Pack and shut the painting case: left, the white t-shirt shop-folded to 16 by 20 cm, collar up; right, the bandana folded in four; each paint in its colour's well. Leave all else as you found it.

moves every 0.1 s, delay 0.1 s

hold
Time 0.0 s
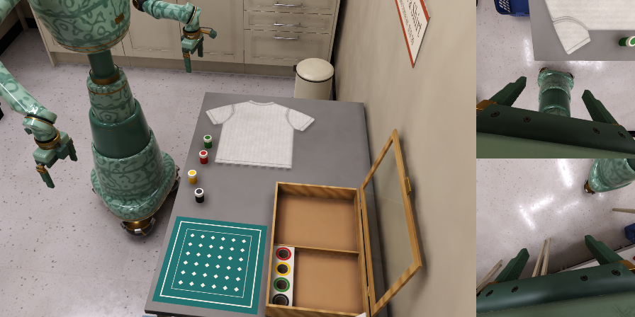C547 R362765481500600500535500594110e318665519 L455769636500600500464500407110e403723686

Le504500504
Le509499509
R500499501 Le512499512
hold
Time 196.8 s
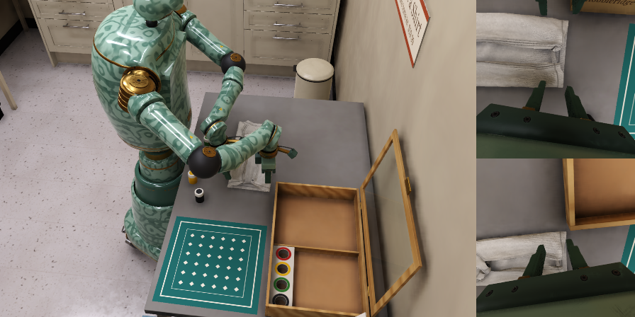C547 R527808514504600503498503400041e475734462 L492809518525596492467501406039e495741591

R499505493 L498501498500507499500
R499507492501501501500 L497502497500510499500
R499509493 L496503496499511499500
R499510495500501501500 L496504497499510499500
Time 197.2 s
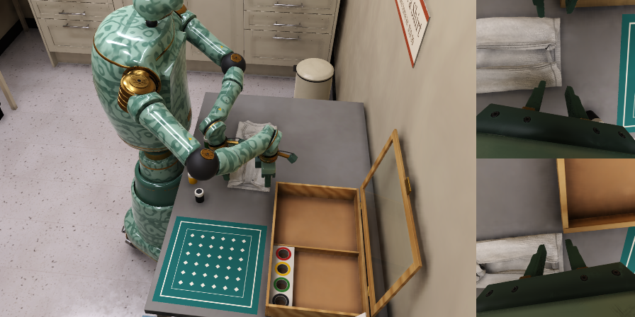C547 R526811511503600504498504400038e473735461 L491810517525596488456501410039e495742592

R500510497 L497506498500510499500
R500510499 L497508498500510499500
R499511500 L498510498499509499500
R499512500 L498513499499507499500
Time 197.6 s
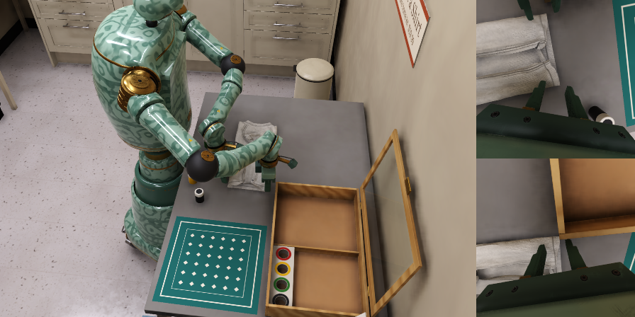C547 R526815510502600504497504400038e473737462 L490813516524596484443501418039e495744593

R500509500 L498515499500504500500e493514502
R500506500 L499515499e491519502
L499509500e494513502
hold
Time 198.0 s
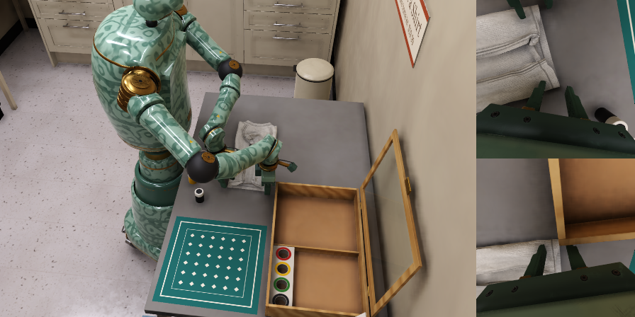C547 R526819510502600504497504400038e473739463 L489819515523596483438501421039e492749594

R500499500
hold
L500500500
R500501500
L500501500
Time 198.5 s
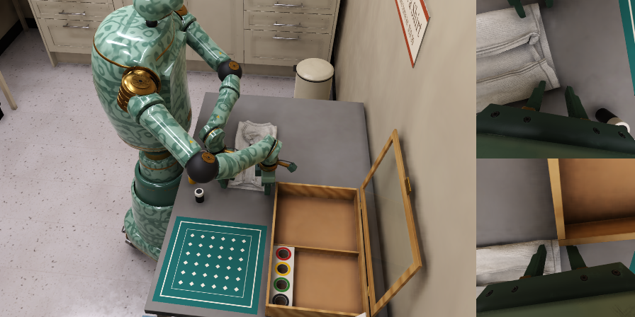C547 R526819510502600503497504400038e473739463 L489819515524596483439501421039e492750594

R499502501
R499502501
R500502500 L500500500
R500502500 L500501500
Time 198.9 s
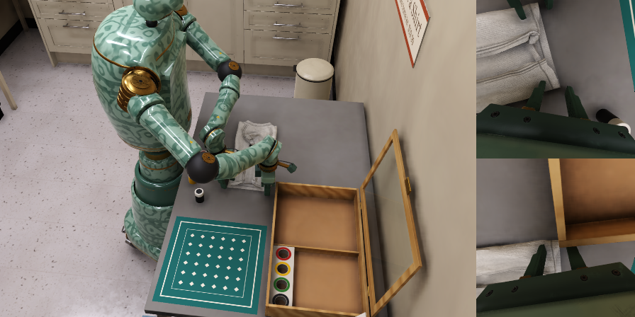C547 R526820510502600503497503400038e473740463 L489820515524596483439501421039e492751594

hold
R500501500
R500502500 L500501500
hold
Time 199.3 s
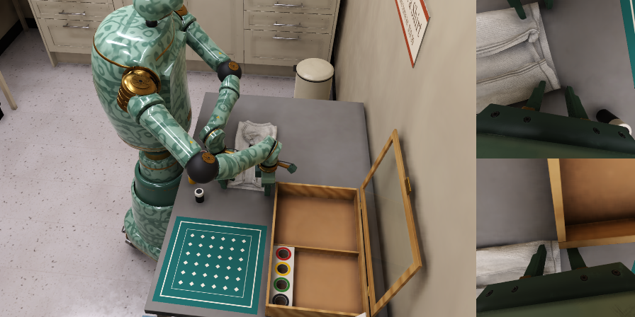C547 R526821510502600504497504400038e473740463 L489820515524596483439501421039e492751594

hold
hold
R500501500500500499494 L500500500500500500494
R500501501 L501500501
R499502503499500500491 L501500502500500500491
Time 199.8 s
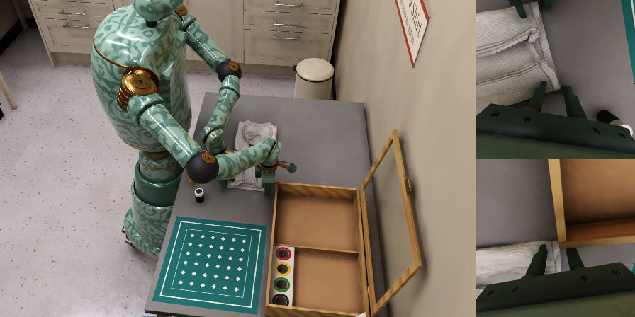C547 R527821510503600504497504400032e473740463 L489820515524596483439501421033e492751594

R499502504 L502499503
R499501503500500500493 L502500503500500500493
R500502504500500500500 L502501503
R500502504500500500494 L502501503500500500493
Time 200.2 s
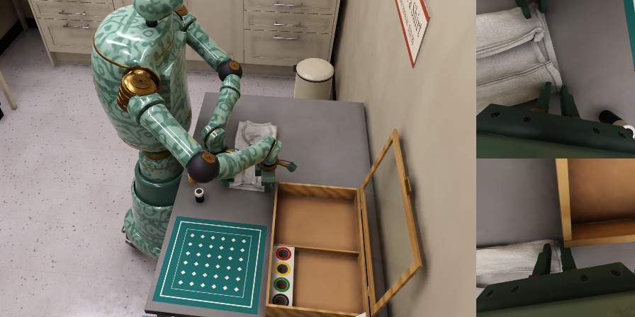C547 R526821511503600504497504400018e473740463 L490821517524596483439501421019e492751595

R499502504 L503500503
R499502504499500500496 L503500503500500500496
R499502505 L503501503
R500502504500500500495 L503501503500500500495
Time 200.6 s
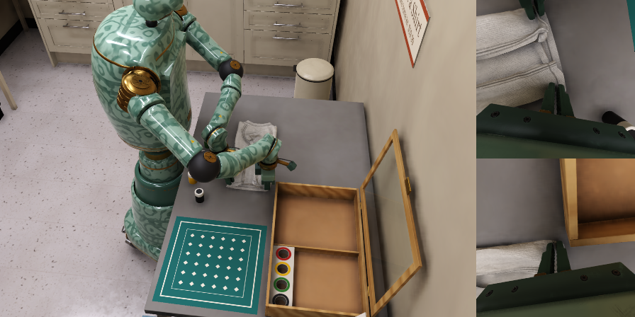C547 R527821513503600503497503400006e474741464 L491821518524596483439501421006e493751596

R500502503 L502501502
L501501501
R499502501
hold
L500502501
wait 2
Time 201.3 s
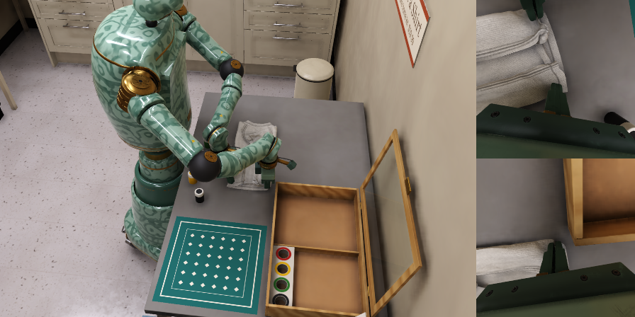C547 R527821514503600504497504400002e475741465 L492821518524596483438501421000e494751597

hold
hold
hold
hold
hold
hold
hold
hold
hold
hold
hold
hold
hold
hold
hold
L501502500
hold
L500502501
hold
hold
hold
hold
hold
hold
hold
hold
L500501501
hold
L500502500
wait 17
L500498501
L500495501500500500509
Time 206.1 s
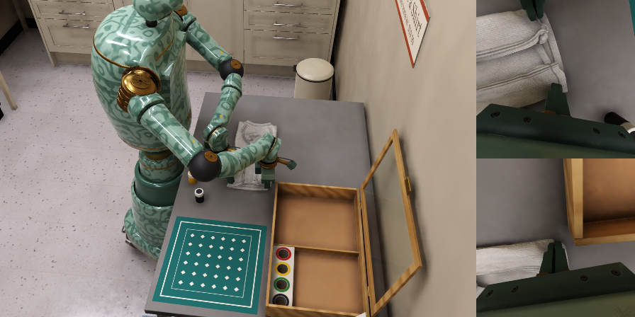C547 R527821514503600504497504400002e475741465 L492821518524596483439501421000e494751597

L501492499502498500500
L501489498504497501518
R499503500 L502491498504497501500
L502495498504497501500
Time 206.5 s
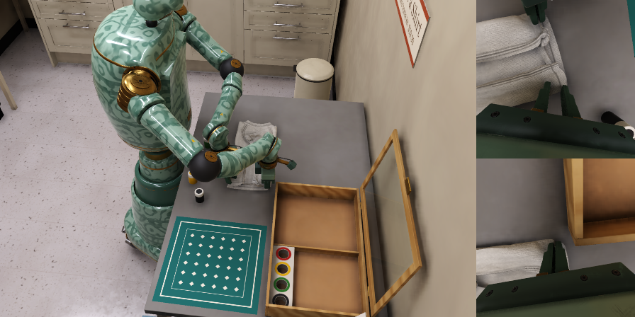C547 R527821514503600504497504400002e475741465 L492818518523596486440503420026e494749595

L501501498503498500500e492502492
L500505498502499500500e491509496
L500508500e492511498
L499509501501500500503e494510500
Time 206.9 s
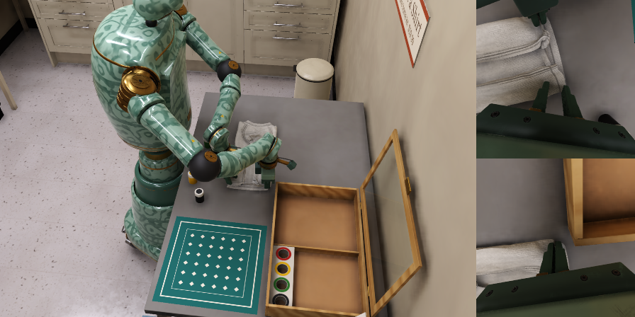C547 R527821514503600504497504400002e475741465 L493818517523597491443506418026e491750592

L500506501
L500502500
L500500500500500499497
hold
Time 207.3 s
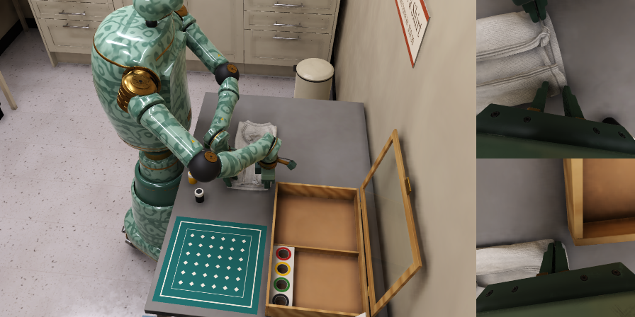C547 R527821514503600504497504400002e475741465 L493820518523597492443507418029e489753592

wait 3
L500500500
L500501500
L500502500499500500503
hold
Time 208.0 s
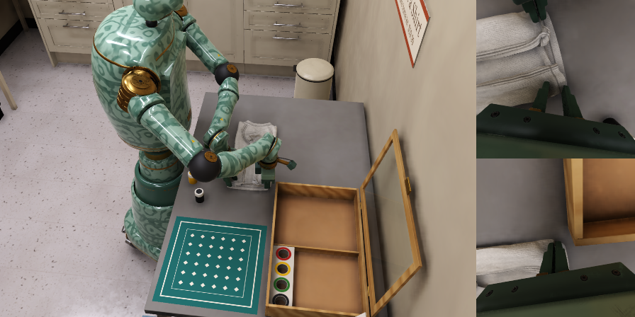C547 R527821514503600504497504400002e475741465 L493820518524597492443508418026e489753592

L501502500
L501502500500500501497
L500501500501500500490
L500501500501500500505
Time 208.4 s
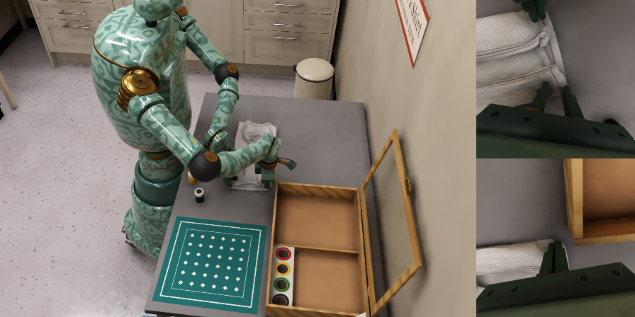C547 R527821514503600504497504400002e475741465 L493821517523597491443507418026e489753593

L500502500500500500509
hold
hold
hold
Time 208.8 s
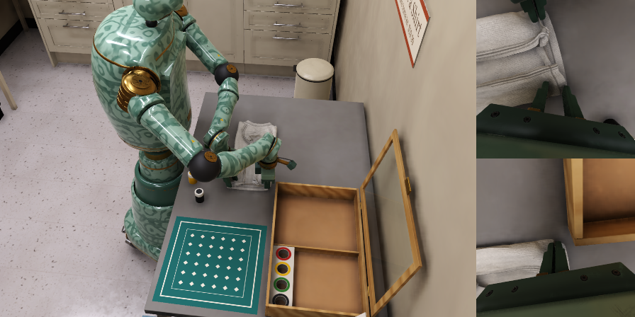C547 R527821514503600504497504400002e475741465 L493821517524597492443507418028e489753592

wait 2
L501502501500500500494
hold
L501502502500500500494
L502502503
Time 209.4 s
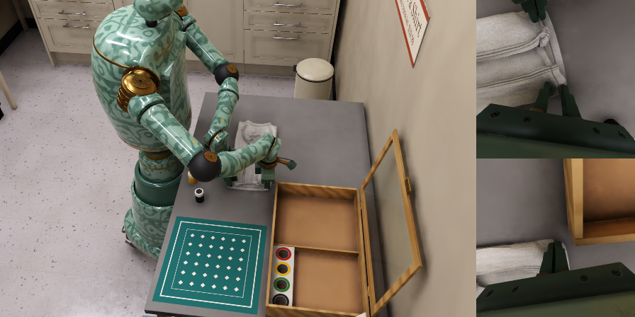C547 R527821514503600504497504400002e475741465 L493821517524597492443507418017e489753593

L502502503500500500494
L502502503
L502502502500499500496
L502502503
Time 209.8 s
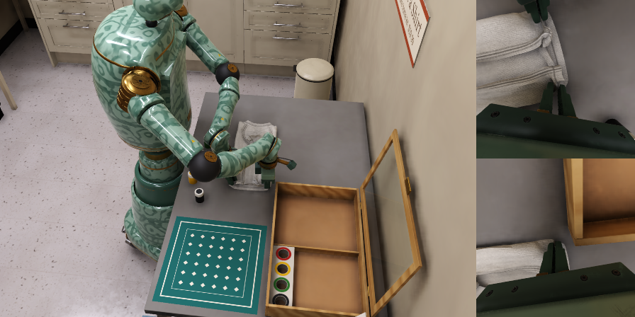C547 R527821514503600504497504400002e475741465 L494821518524597491443507418006e490753593

hold
L502502502
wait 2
L501503501
hold
L501502501501500500500
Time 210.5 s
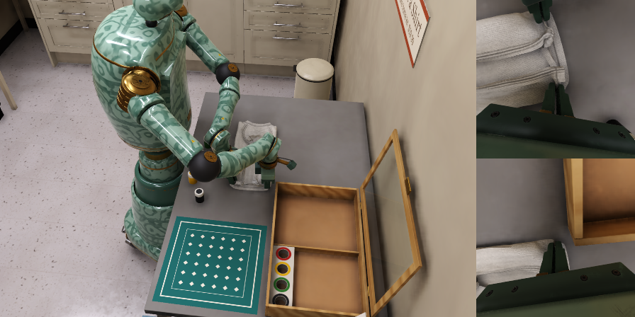C547 R527821514503600504497504400002e475741465 L494821519524597491443507418006e490753594

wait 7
L501503501
hold
hold
L501502501
hold
hold
hold
hold
hold
L501503501
hold
hold
L501502501
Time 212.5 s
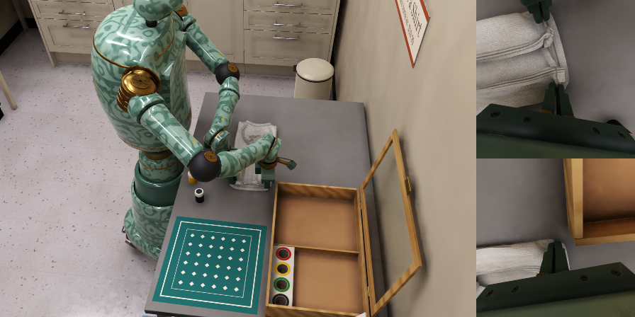C547 R527821514503600504497504400002e475741465 L494821519524597492443507418006e490753594

hold
hold
hold
hold
hold
L501503501
hold
hold
L501502501
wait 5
L501503501
hold
hold
L501502501
hold
hold
hold
hold
L501503501
hold
hold
hold
hold
R500499502499500500500 L502499503499499500500
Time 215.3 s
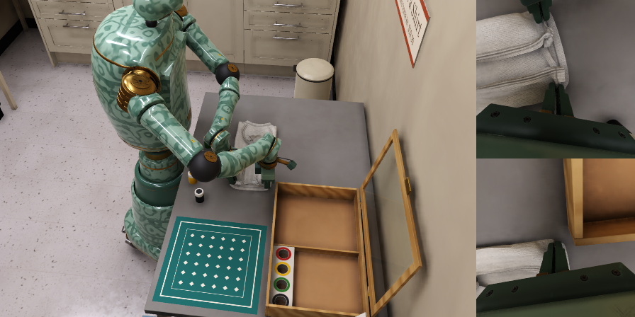C547 R527821514503600504497504400002e475741465 L494821519524597492443507418006e490753594

R500495503 L502494504499498500500
R500488506499501499500 L502487506498497500500
R500481508499502498500 L501481508498496500495
R501477512498501498500 L501477512497495500500
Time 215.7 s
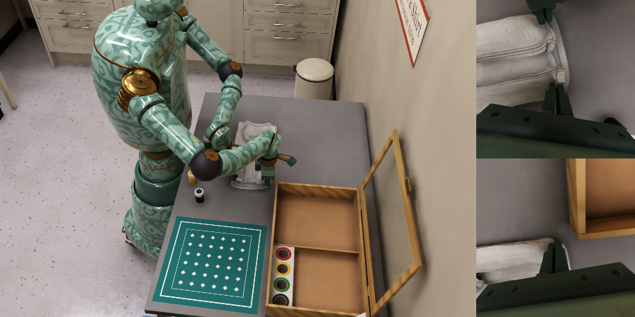C547 R527817516504600502496503400002e475740465 L495817521524597490446505416005e492752596

R502475515498501498500 L501475515497495500500
R502475519497502497500 L502475518497495500500
R503476522497502497500 L502475521497494500500
R503477524498501498500 L503477524497494500500
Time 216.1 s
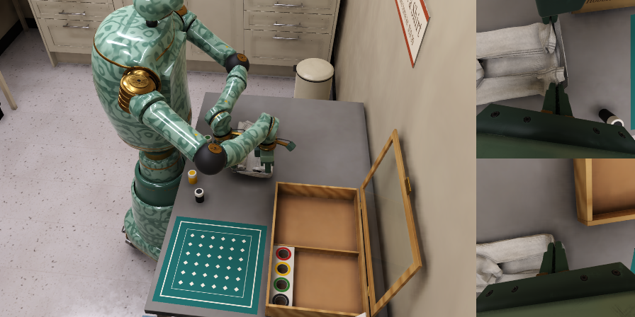C547 R528806523509600499493499400002e479735466 L495806527525596487452501412003e499749603

R503478526498501498500 L503478525497494500500
R504480527498502497500 L503480527497494500500
R504482529498502497500 L503482529497494500500
R504485531498501497500 L503485531497494500500
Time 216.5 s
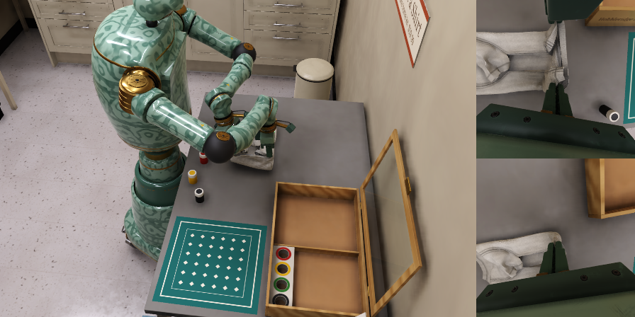C547 R529797534512599496491497400002e485730473 L497797539527595484460496408003e506745614

R504487532498501498500 L504487532497494500500
R504489533498502498500 L504489533497494500500
R504492533497502497500 L503492533497494500500
R504495533498502497500 L504495533497494500500
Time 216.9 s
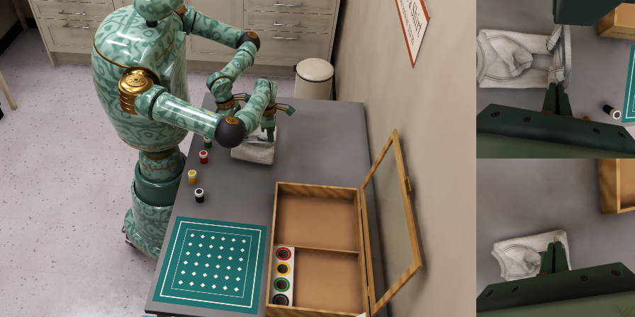C547 R531792548516598492488494401002e493726485 L498792553528594482468491406003e510741628

R504497533498501497500 L504497533497494500500
R505499532498501497500 L503500532497494499500
R505502532498502496500 L503503532497494499500
R504506531498502496500 L503506531497495500500
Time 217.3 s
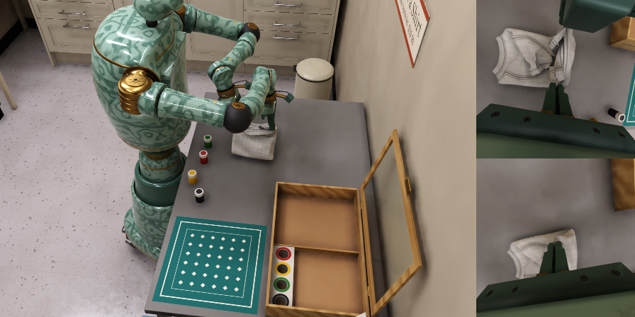C547 R533791563519597489486491401002e498725499 L500791567531593479477486404003e511740644

R503508530498501497500 L503509530497495500500
R503510528498501497500 L503511528497494500500
R503513526498502497500 L503513526497494500500
R503516524498502497500 L502516524497494500500
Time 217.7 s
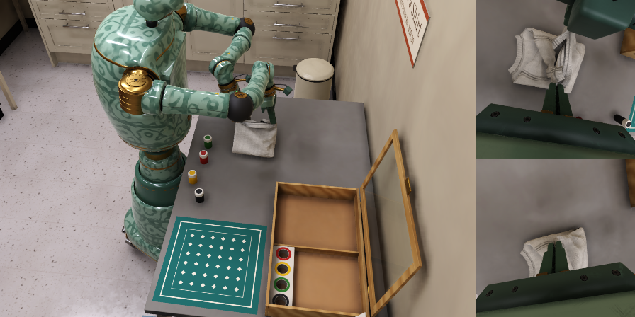C547 R534795576523596485483489402002e499727514 L502795580532592477485481403003e506743660

R503517522498501497500 L501517522497494499500
R502519519498501497500 L501519519497494499500
R502519516498501496500 L502520516497495500500
R501519513499501497500 L501520513497495500500
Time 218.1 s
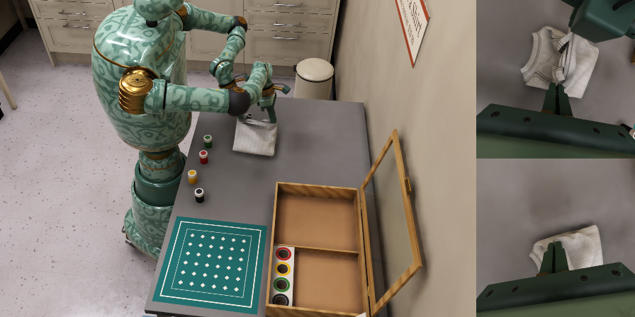C547 R536803585526595481480486403002e498732527 L503803589535591476493477403003e499748672

R501517509499501498500 L501517510497495499500
R500513506499501498500 L500513506498497499500
R500509503 L500508503499498500500
R500504501 L500504502
